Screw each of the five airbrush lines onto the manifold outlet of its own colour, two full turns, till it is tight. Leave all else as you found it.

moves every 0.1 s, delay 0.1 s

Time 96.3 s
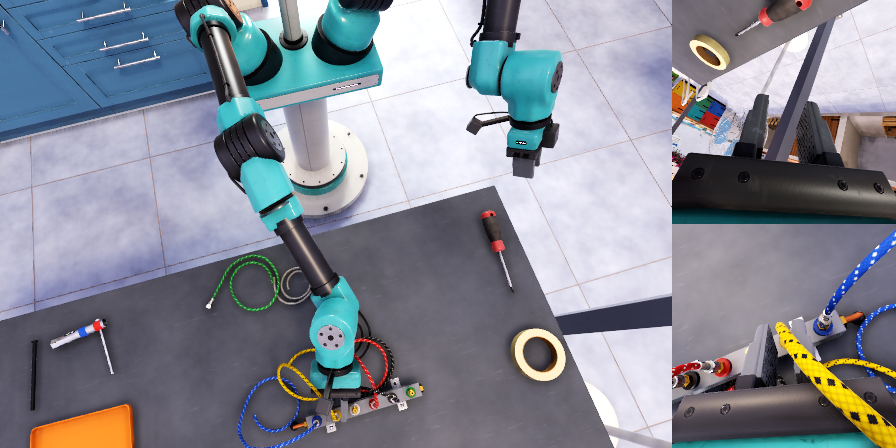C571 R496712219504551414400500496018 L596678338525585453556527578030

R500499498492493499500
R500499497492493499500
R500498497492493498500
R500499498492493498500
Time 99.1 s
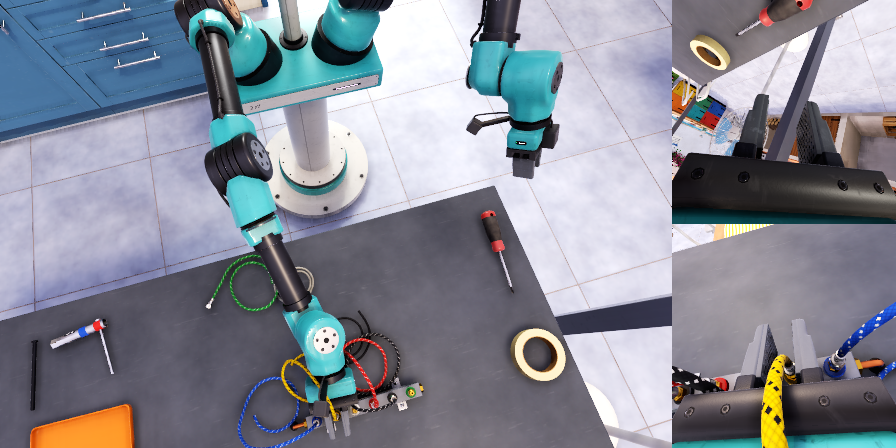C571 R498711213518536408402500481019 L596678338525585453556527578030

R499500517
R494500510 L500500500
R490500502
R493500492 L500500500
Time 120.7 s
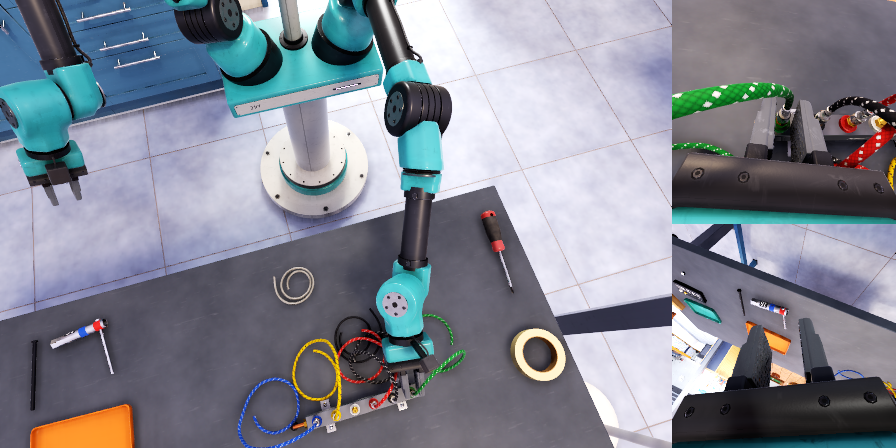C571 R359678326478585452576546547030 L537712230516537408401500483018

L497499497493496499500
L494499497
L497500493
L499500488
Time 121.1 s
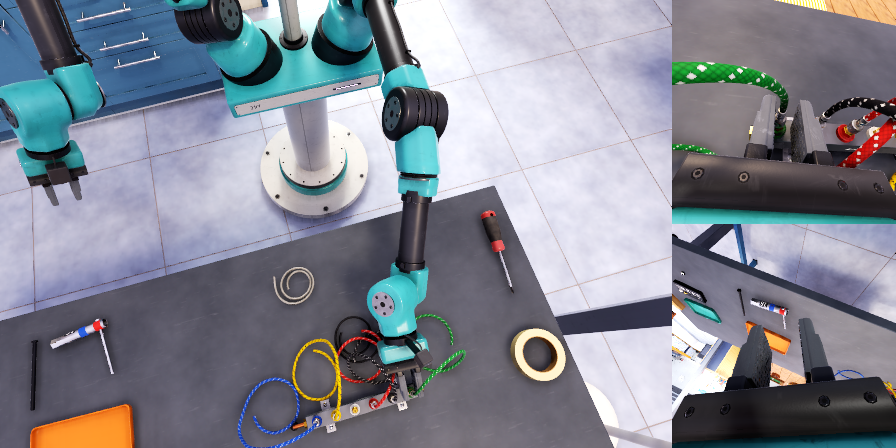C571 R359678326478585452576546547030 L536712228520531407402500479018

L500500485
R500500500 L500500487
L505500493
L510500500
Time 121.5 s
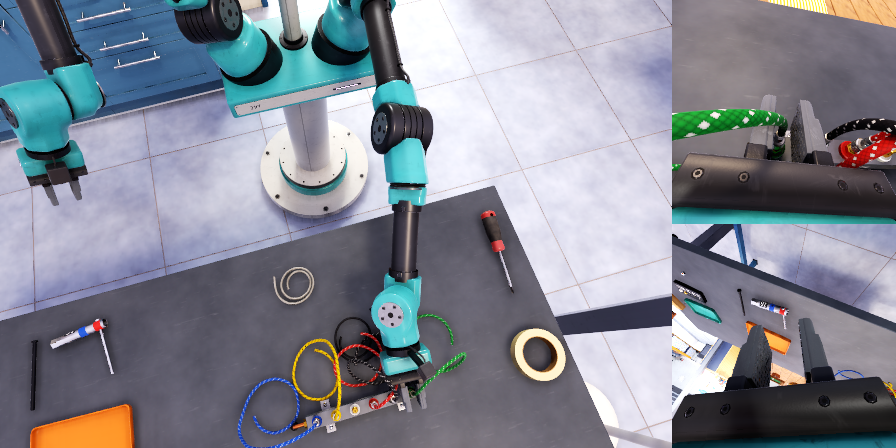C571 R359678326478585452576546547030 L538712223519531407402500480018

L508500507
R500500500 L502500512
L501500514
R500500501 L500500513500500500500
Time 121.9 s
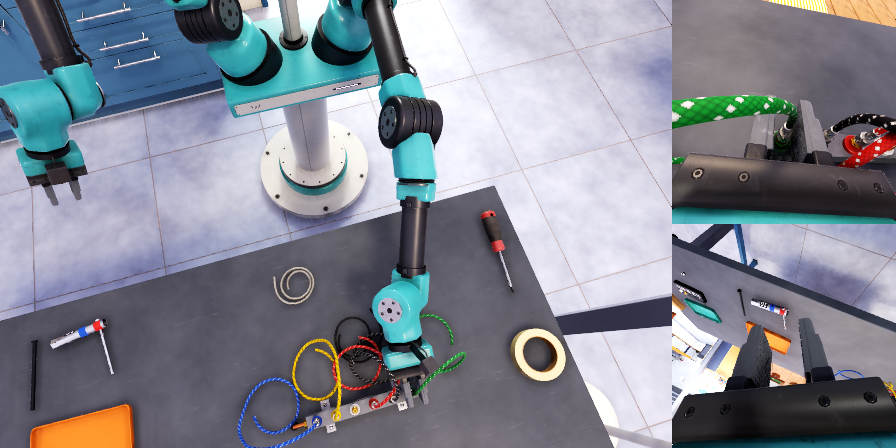C571 R358678326478585452576546547030 L538712227519531407402500480019

L495500507
R500500500 L491500500
L492500493
L498500489
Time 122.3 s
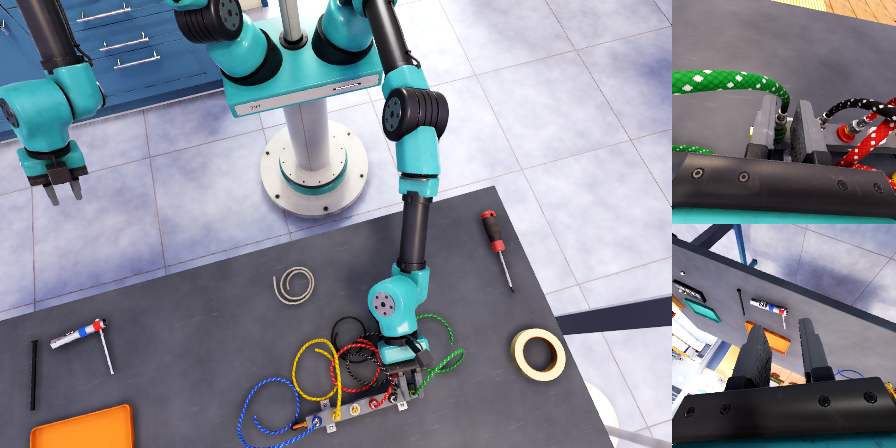C571 R359678326478585452576546547030 L536712228519531407402500480018

R500500500 L500500486
L501500487
L506501493
L510500500
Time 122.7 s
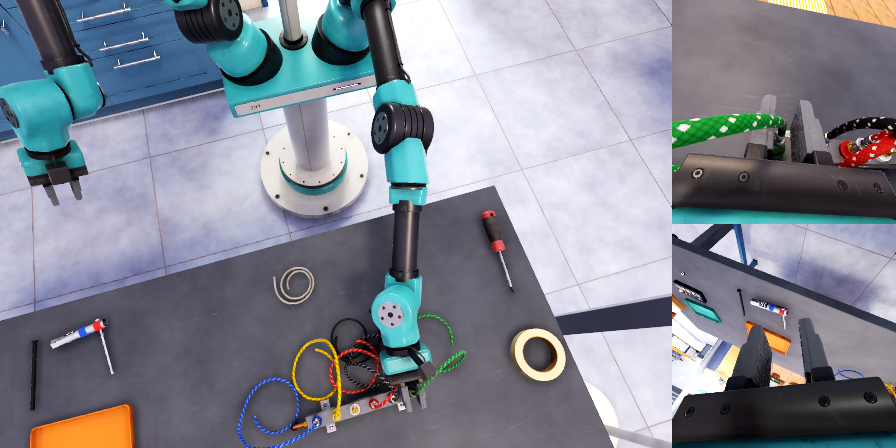C571 R359678326478585452576546547030 L538712223519531407402500480018

R500500500 L508500506
L502500511
L501500514
R500500500 L500499514
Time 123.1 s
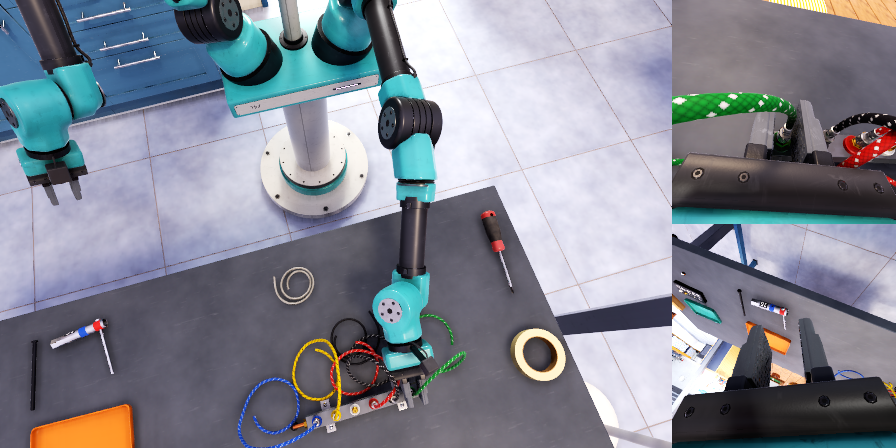C571 R359678326478585452576546547030 L538712227519531407402500480018

L495499508
L491499500
L492500493
R500500500 L499501489
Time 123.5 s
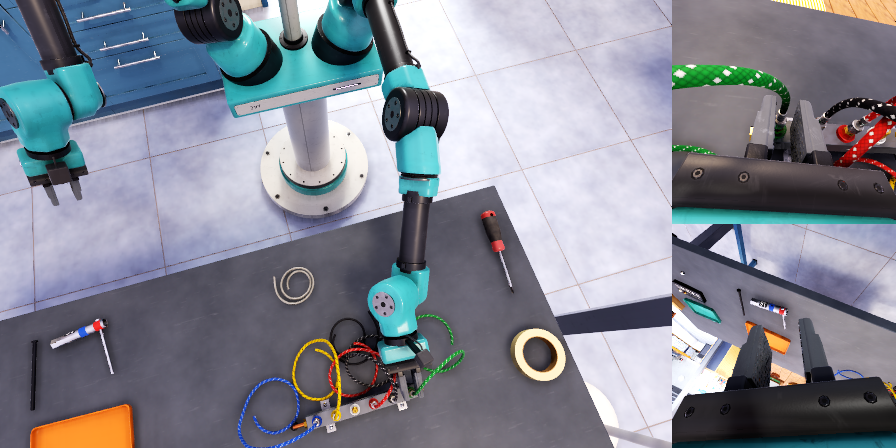C571 R359678326478585452576546547030 L536712228519531407402500480018

L500501486
L501500486
L505500493
L510500500
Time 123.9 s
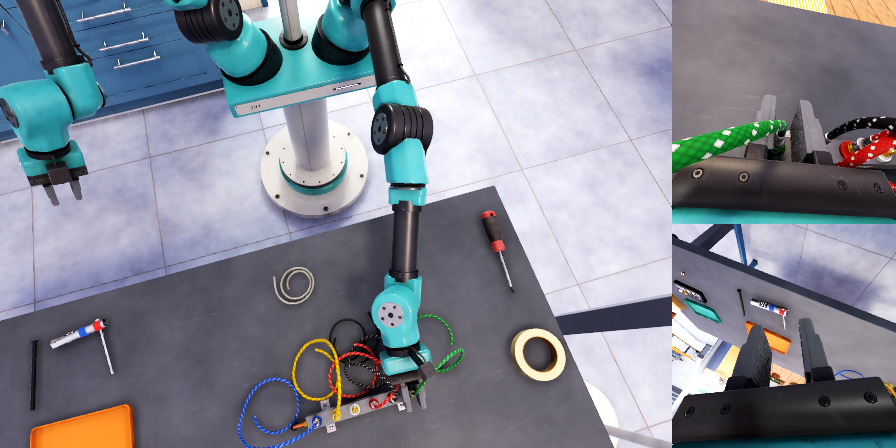C571 R359678326478585452576546547030 L538712223519531407402500480018

L509500506
L502500511
R500499500 L501500512
L501499510
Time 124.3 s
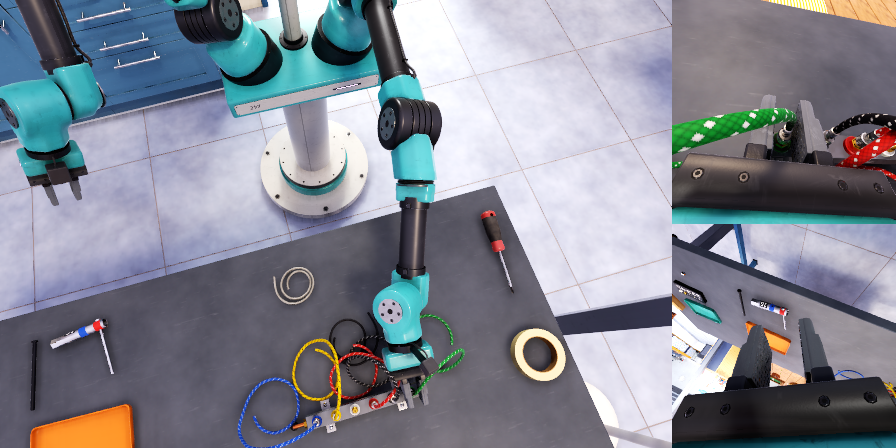C571 R359678326478585452576546547030 L538712226519531407402500480018

L499499505
L497498500500498500500
L498498499500491500500
R500500500 L500499500500483500500
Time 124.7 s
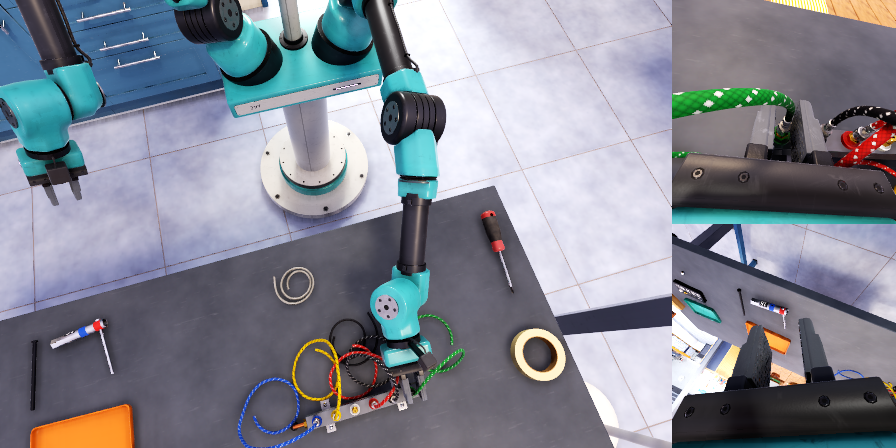C571 R359678326478585452576546547030 L538712227524530408403499475018

L501501501500480499500
L501502501501487499500
hold
L500500501
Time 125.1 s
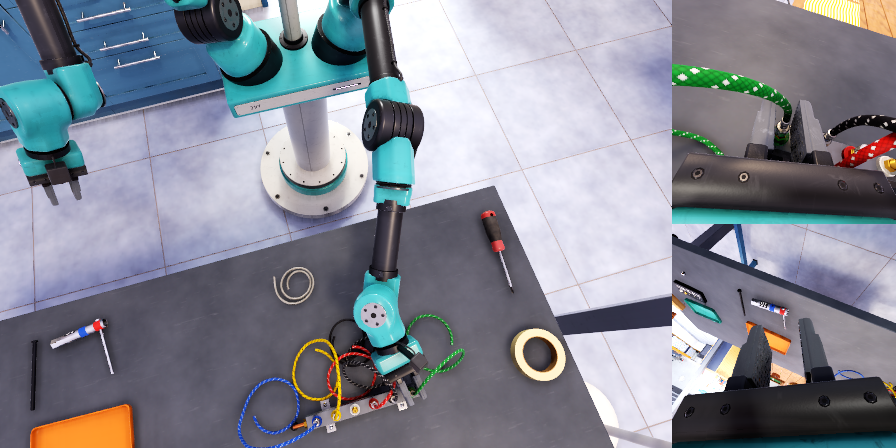C571 R359678326478585452576546547030 L538712227541531414410500457018

hold
hold
hold
L499500500500500500482
hold
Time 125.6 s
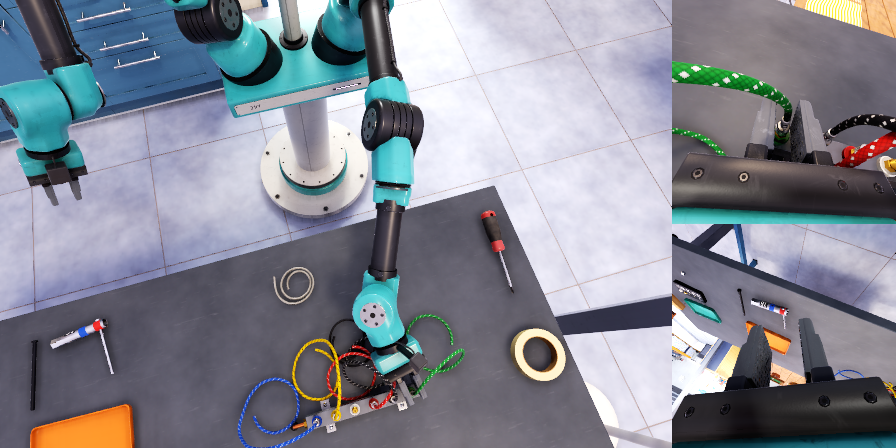C571 R359678326478585452576546547030 L538712227541531414410500457018

hold
hold
hold
L500500499500503500500
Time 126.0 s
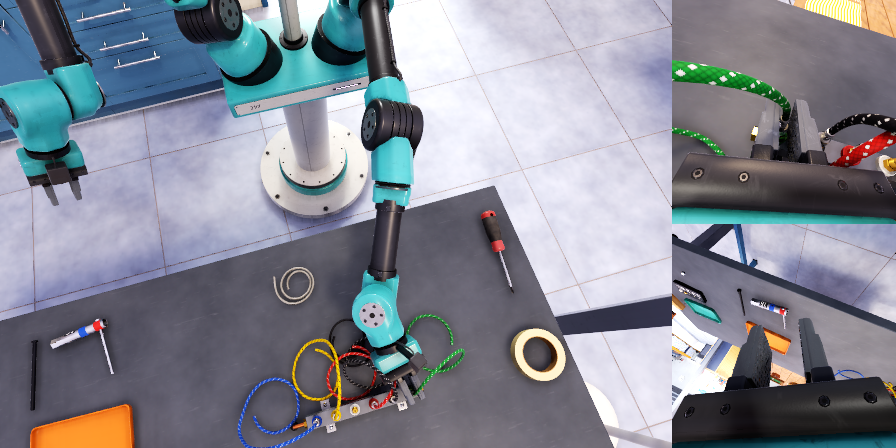C571 R359678326478585452576546547030 L538712227541531414410500457012

L500500499500507500500
L500499499499514500500
L499499499499520500500
L499500499500518500500
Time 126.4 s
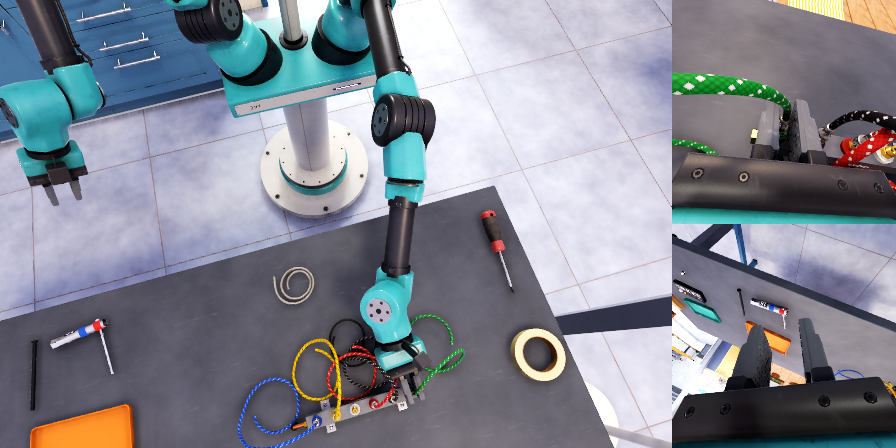C571 R359678326478585452576546547030 L537712227520530407402499479012

L500500500501512500500
L500500501501506500500
hold
L500500500500501499500
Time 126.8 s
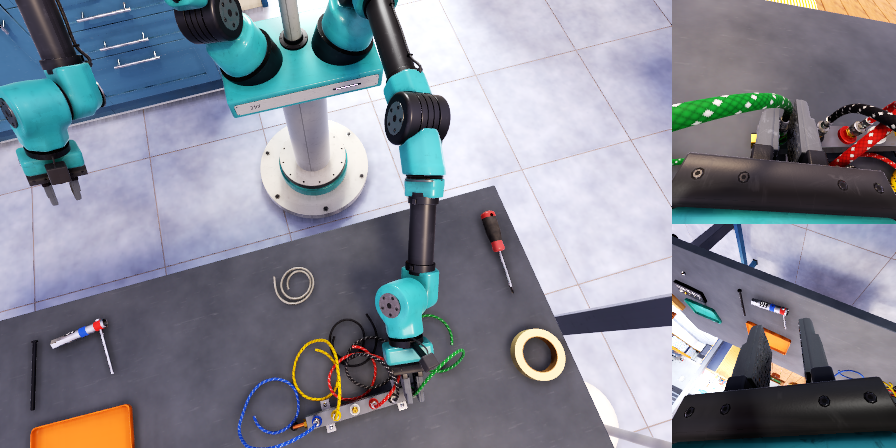C571 R359678326478585452576546547030 L537712227513531406401499486012

R500500500
hold
L500500501500500500518
L500499502
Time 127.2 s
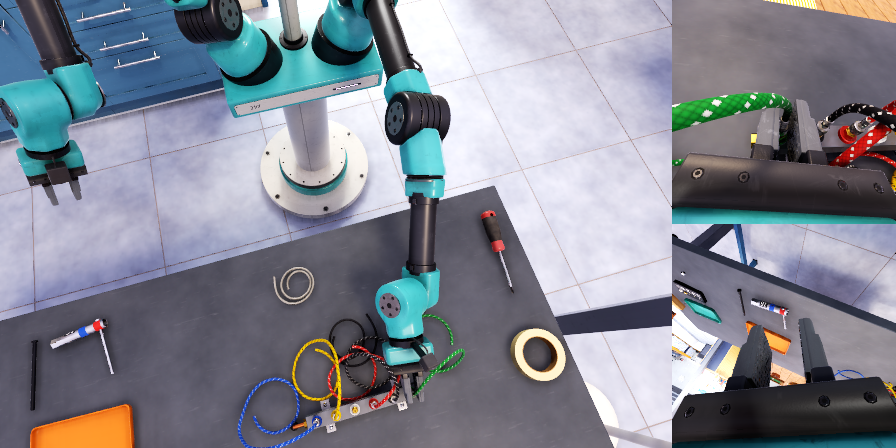C571 R359678326478585452576546547030 L537712227513531406401500487012

L500498504
L499493510
R500500500 L499489517502500500500
L499482527505500501500
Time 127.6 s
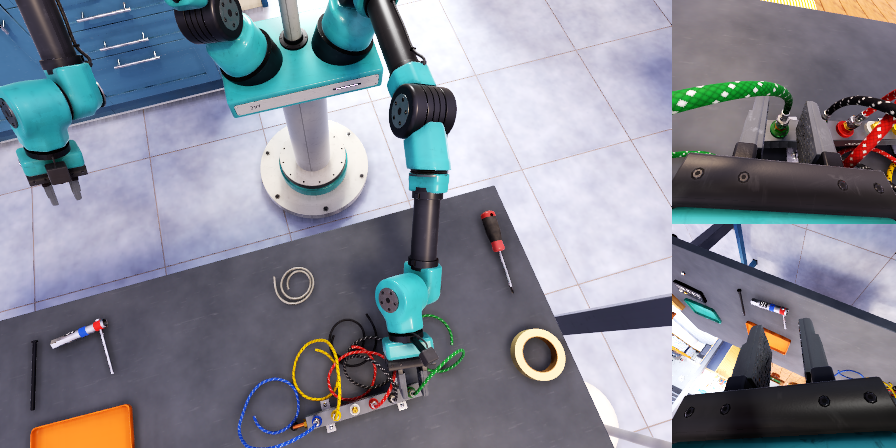C571 R359678326478585452576546547030 L537709232513531406401500487030

L500477535508499502500
L502473540511498502500
L503474545513498502500
L505474549513497502500
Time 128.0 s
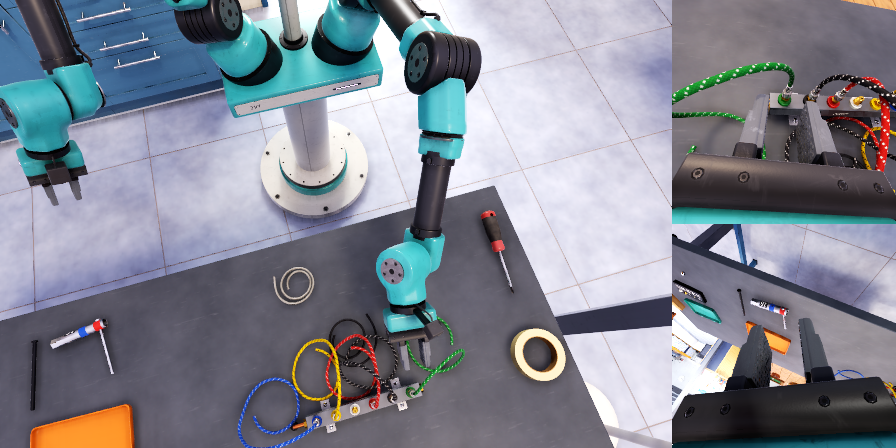C571 R359678326478585452576546547030 L538698249514545412401499484030

L505476549514497502500
L504477551514498502500
L504479551513498502500
L504481549512498502500
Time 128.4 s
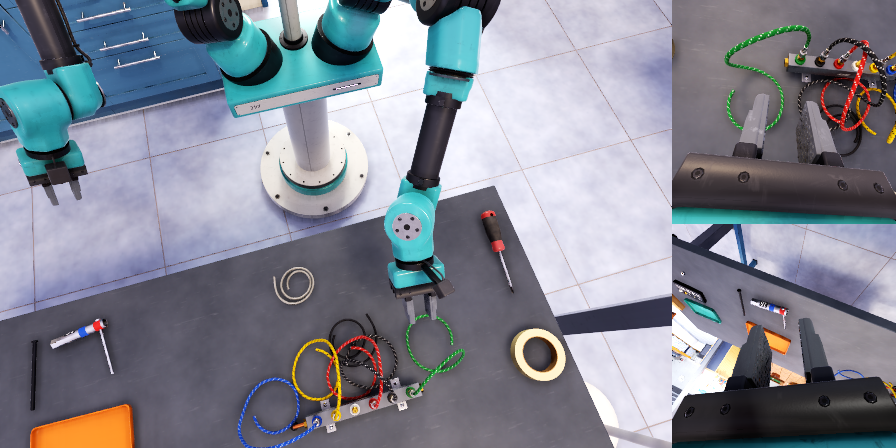C571 R359678326478585452576546547030 L540688271515561422402500481030

L504482546510499502500
L503487534508499501500
L501493521505499501500
L500497510
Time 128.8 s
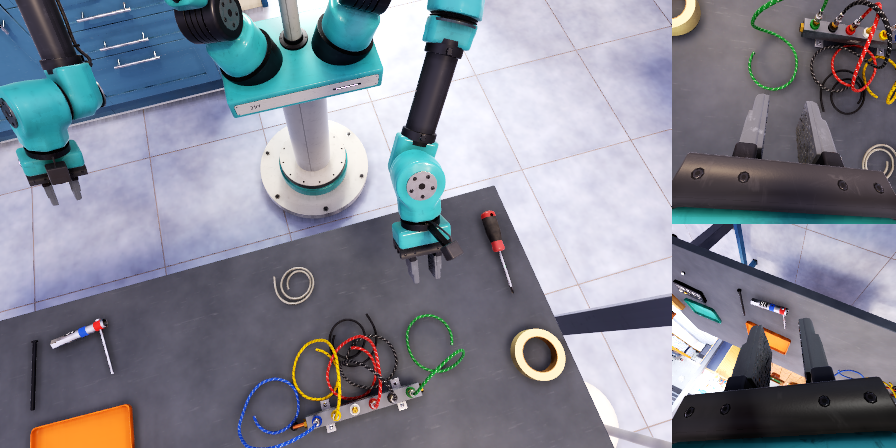C571 R359678326478585452576546547030 L541683286514570430402500480030

L501499503501500500500
hold
hold
hold
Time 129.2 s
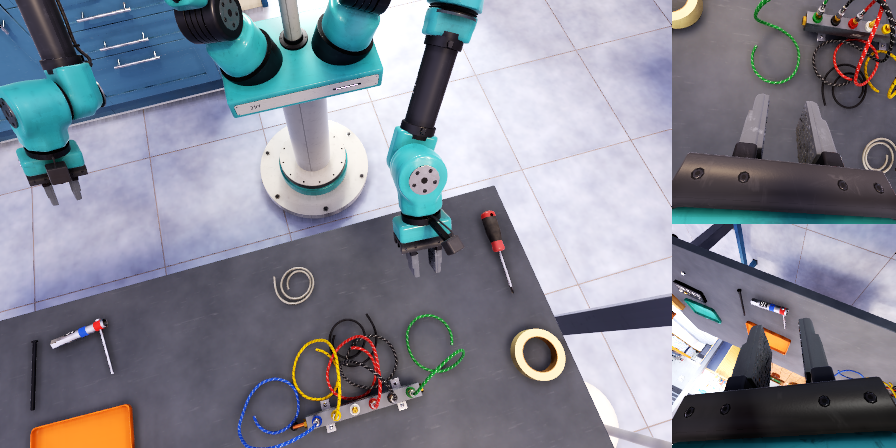C571 R359678326478585452576546547030 L541682287514571431402500480030

hold
hold
hold
hold
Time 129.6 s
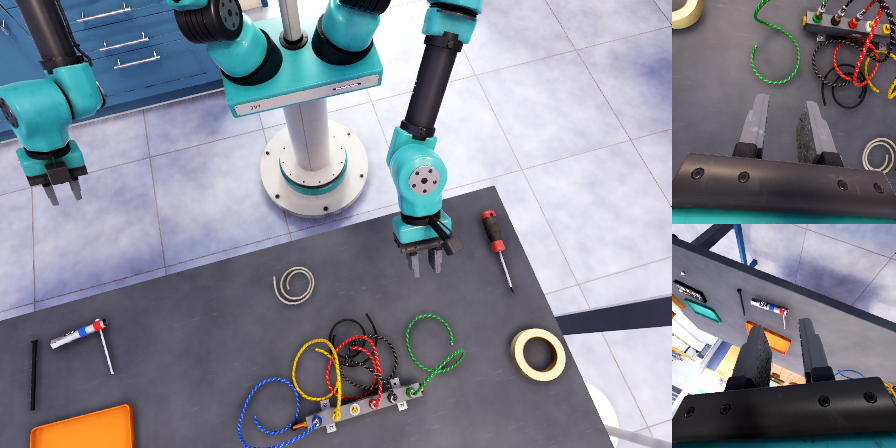C571 R359678326478585452576546547030 L541682287514571431402500480030

hold
hold
hold
hold
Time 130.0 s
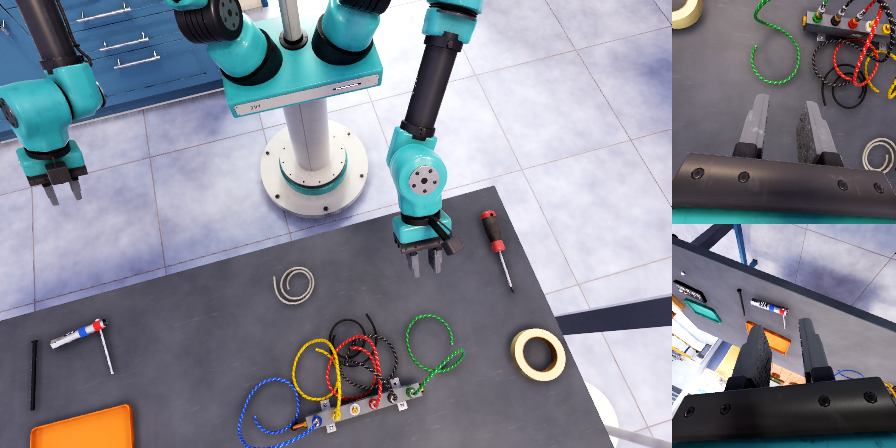C571 R359678326478585452576546547030 L541682287514571431402500480030

done
